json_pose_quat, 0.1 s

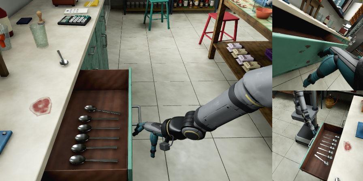R 327 329 69, -4 33 -94, 81 56 16, 81, tips 13 -10 103, 17 87 105, 3 90 105. Camera -151 370 653, 80 -3 -60, -4 -100 0
{"arm": {"position": [0.327, 0.329, 0.069], "rotation": [0.093, -0.449, -0.877, -0.140], "gripper": 0.081, "thumb": [0.013, -0.010, 0.103], "index": [0.017, 0.087, 0.105], "middle": [0.003, 0.090, 0.105]}}

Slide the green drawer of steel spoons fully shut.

{"arm": {"position": [0.330, 0.372, 0.066], "rotation": [0.097, -0.430, -0.883, -0.161], "index": [0.018, 0.089, 0.104]}}
